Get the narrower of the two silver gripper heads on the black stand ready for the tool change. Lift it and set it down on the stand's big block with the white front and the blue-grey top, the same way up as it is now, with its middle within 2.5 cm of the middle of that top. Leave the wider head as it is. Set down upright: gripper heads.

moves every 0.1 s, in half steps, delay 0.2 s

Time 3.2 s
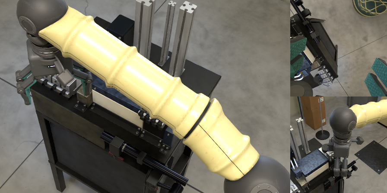C554 R461684387501600499403500476112e555662322

hold
R507502505500504500500
R524506514500508500500
R544510525500512500500
R559514535500518500500
R571518540500522500500
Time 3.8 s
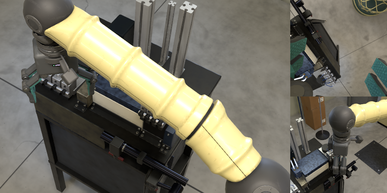C554 R465685389501600499402500480112e556663322

R578520543500524500500
R580522547502526499500
R581524548502528499500
R581526546501528497500
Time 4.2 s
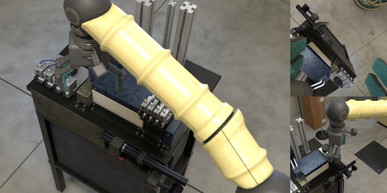C554 R481689398500600499400500498112e562671320

R581528546501526497500
R580532547502526499500
R577536546502526499500
R576540544501526497500
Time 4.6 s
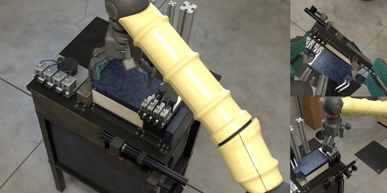C554 R499696408500600499402500518112e567678319

R576544544501526497500
R567546540502524499500
R556546533502522499500
R542542525502518499500
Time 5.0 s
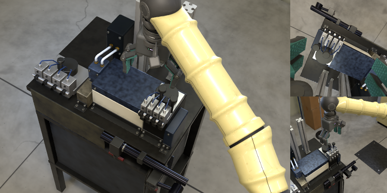C554 R517705418500600499407500538112e570685318

R528536516502514499500
R517528509501510497500
R507520505501508497500
R502510503
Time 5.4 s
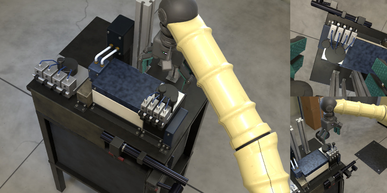C554 R526715423500600499413500549112e572690318

hold
R495498499500500500500
hold
hold
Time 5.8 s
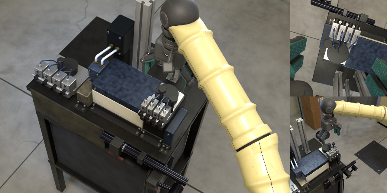C554 R527717424500600499414501551112e572691318

R499500498
hold
hold
hold
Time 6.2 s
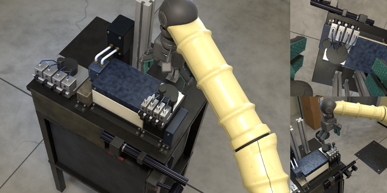C554 R526717424500600499414501551112e572691318

R495520499500500500460
R486536499500500500460
R488542500500502500460
R493538500500502500463
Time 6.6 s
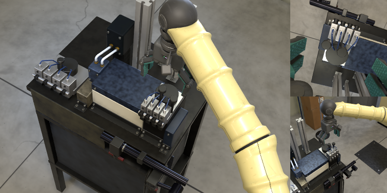C554 R526720424500600499414501551108e572692318

R495530499
R497520499
R500508500
hold
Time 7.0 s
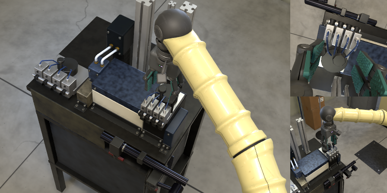C554 R525728424500600499415501552063e573696318

hold
hold
R497500499
hold
hold
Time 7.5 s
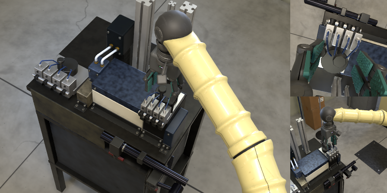C554 R525728424500600499415501552063e574696318

R497498499
hold
R497498499
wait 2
R497498499500500500460
R497498499500500500460
R499498498500500500460
R499500498500500500460
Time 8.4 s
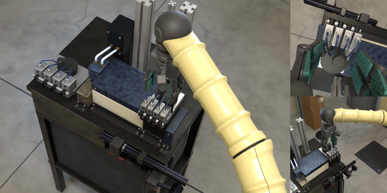C554 R524728424500600499415501552062e573696318

R497500499500500500477
hold
hold
hold
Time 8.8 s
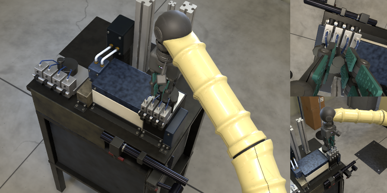C554 R524728424500600499415500552021e573696318

R499496498
R499490498
R499480498
R497466499502500499500
R496456498
R493456495
R488454495502500499500
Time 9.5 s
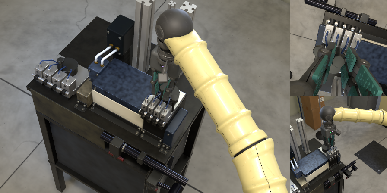C554 R525727424500600499415500552021e573695318

R486458496
R485470495
R485482495
hold
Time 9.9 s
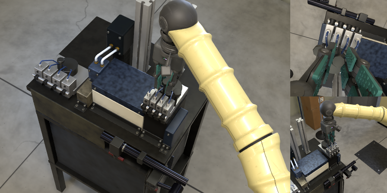C554 R526720425499600499415500552021e571691318

hold
hold
hold
R494490497
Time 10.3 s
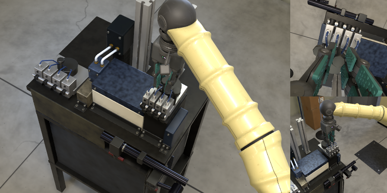C554 R525719424500600499415500552021e571689319

R493490495
R494488497
R496490498
hold
